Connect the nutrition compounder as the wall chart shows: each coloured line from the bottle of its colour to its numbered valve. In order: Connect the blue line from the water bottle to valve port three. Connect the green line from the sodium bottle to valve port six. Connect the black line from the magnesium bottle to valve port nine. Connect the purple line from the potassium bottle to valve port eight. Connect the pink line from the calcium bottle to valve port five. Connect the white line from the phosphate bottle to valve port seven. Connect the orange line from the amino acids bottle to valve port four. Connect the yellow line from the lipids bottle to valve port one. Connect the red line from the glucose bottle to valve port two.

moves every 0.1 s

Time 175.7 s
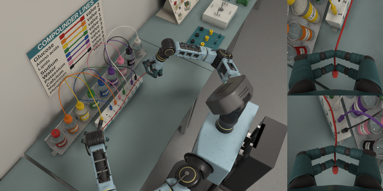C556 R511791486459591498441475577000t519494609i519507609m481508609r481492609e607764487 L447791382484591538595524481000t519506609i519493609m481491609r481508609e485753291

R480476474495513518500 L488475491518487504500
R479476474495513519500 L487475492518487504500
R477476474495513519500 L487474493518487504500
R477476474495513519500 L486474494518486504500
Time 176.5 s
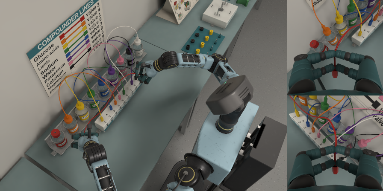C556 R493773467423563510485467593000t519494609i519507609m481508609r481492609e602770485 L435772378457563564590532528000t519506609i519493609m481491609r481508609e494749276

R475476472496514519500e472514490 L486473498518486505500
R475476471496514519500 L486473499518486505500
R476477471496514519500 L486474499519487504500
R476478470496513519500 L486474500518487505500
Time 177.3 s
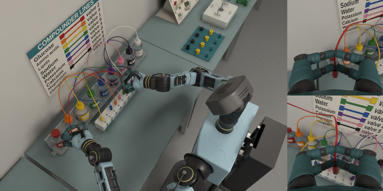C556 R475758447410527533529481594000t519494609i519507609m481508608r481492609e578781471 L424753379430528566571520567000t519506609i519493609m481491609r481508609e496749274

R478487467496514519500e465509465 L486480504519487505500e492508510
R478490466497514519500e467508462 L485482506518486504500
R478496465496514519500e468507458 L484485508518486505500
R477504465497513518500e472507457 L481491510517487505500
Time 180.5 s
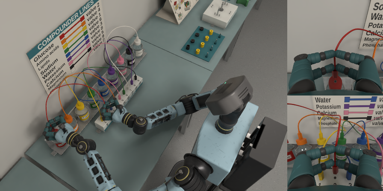C556 R452785428415502553553500585000t519494609i519507609m481508609r481491609e566796436 L396766392415505553553501585000t519506609i519493609m481491609r481508609e488775302

R501511500e504506490 L501510501e503508504
R501509500e503504494 L501509500e504510505
R502508501 L501509500e504510505
R502508501 L502508500e504508504
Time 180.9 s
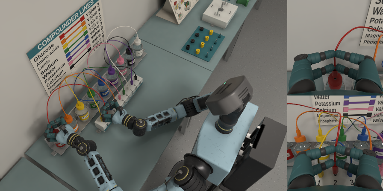C556 R452789428415501553553502585000t519494609i519507609m481508609r481491609e567798433 L396770392415506553553501585000t519506609i519493609m481491609r481508609e489778303

R501508501 L502507501e503506504
R501509501 L501509501e503506504
R500511501t500504497i500494496m500495497r500506496 L500511501
R499512501i500493495m500494496 L499513501
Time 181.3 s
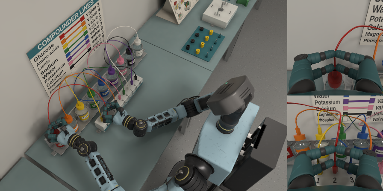C556 R453791428415501553553502585000t519494609i519507609m481508609r481491609e567798433 L396771392415505553553501585000t519506609i519493609m481491609r481508609e490780304

R498512501t500505496i500492494m500493495r500508495 L498514501
R498511502i500491494r500508494
Rt500506495i500490493m500492494r500509493
Rm500491494r500510493
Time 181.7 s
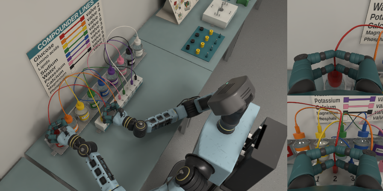C556 R453792428415501553553502585000t519494609i519507609m481508608r481491609e567798433 L396773392415505553553501585000t519506609i519493609m481491609r481508609e490781305

hold
Lt500495497i500507495m500508495r500493495
Rm500492494 Lt500497498i500504497m500504497r500496497
R500503501 L499505501
R500500501 L499501501i500505497m500505497r500495497
R500498501 L500498501i500506496m500506496r500494496
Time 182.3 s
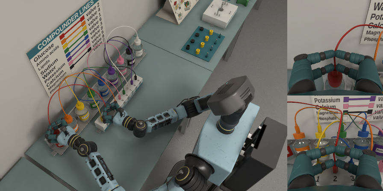C556 R452792428415502553553502585000t519494609i519507609m481508608r481491609e567798433 L396773392415506552553501585000t519506609i519493609m481491609r481509609e490780304

R501497501 L500496501t500496498m500507496r500493496
Lt500496497i500507495m500507495r500493495
Lt500495497m500508495r500492495
Rt500506496i500492494m500493495r500508494 L502497500t500495496i500508494
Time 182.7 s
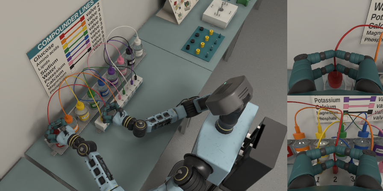C556 R452792428415502553553502585000t519494609i519507609m481508608r481491609e567798433 L396772392415506552552501585000t519506609i519493609m481491609r481509609e490780304

Ri500491493m500492494r500509493 Lm500509494r500491494
Rt500506495 Lt500494496i500509493
Lr500491493
Rt500503497i500494495m500495496r500506495 Lt500498497i500505495m500506495r500494495
R503498500t500496499i500502498m500502499r500499498 L503498500t500504499i500498498m500499498r500501498
R504498499t500492500i500507500m500507501r500495500 L504498499t500508500i500493500m500494500r500506500
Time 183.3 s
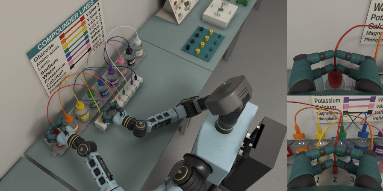C556 R452792428415501553553502585000t519492608i519508608m481509608r481490608e568798433 L396772392415505552553501585000t519508608i519492608m481491608r481509608e490780304

R506499498t500491500i500508500m500507501r500494500 L507498497t500509501i500492501m500494501r500506501
R509500496i500507501m500506501 L511499494t500506501m500494501r500506501
R511500494t500498500 L515500491m500497501r500503501
R516500491i500501500m500501500r500499500 L522500488i500499500m500499500r500501500e511506483
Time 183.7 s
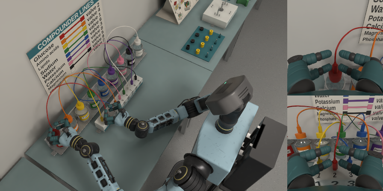C556 R455792427415501553553502585014t519485609i519515609m481515609r481485609e569799433 L399772390415505552553501585013t519515609i519485609m481485609r481515609e491780301

R520500488 L529500484e515508478
R526499485 L536499478e520508472
R530499483 L541498474e525509468
R534498482 L546498470e531509465
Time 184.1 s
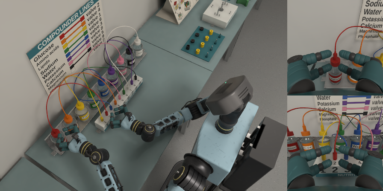C556 R464792421415502553553501585013t519485609i519515609m481515609r481485609e574803432 L412772382415506553553501585014t519515609i519485609m481485609r481515609e498783291

R537496481 L549497467e536508464
R537494483 L547494466e538506465
R536492488 L542491466e537501467
R533489494 L532488467e531493469
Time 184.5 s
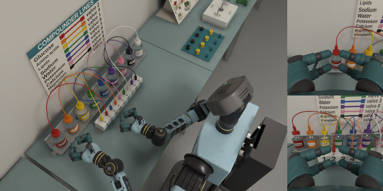C556 R477789415415502553553502585013t519485609i519515609m481515609r481485609e581806432 L427770370415506553553501585014t519515609i519485609m481485609r481515609e511785278

R529486499 L524486470
R523485503 L515485476
R517487506 L508486481
R511491505 L504490489
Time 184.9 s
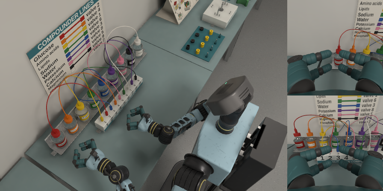C556 R484785416415502553553502585013t519485609i519515609m481515609r481485609e586808434 L432765362415506553553501585014t519515609i519485609m481485609r481515609e518780270

L502495495
hold
hold
hold
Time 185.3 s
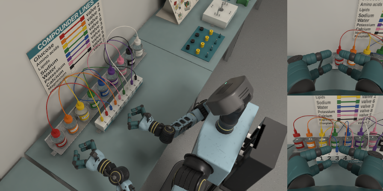C556 R485784416415501553553502585013t519485609i519515609m481515609r481485609e587808434 L432765361415506553553501585014t519515609i519485609m481485609r481515609e519779269

hold
hold
hold
hold
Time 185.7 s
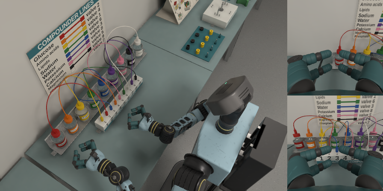C556 R485784416415501553553502585013t519485609i519515609m481515609r481485609e587808434 L432765361415506553553501585014t519515609i519485609m481485609r481515609e519780269

done
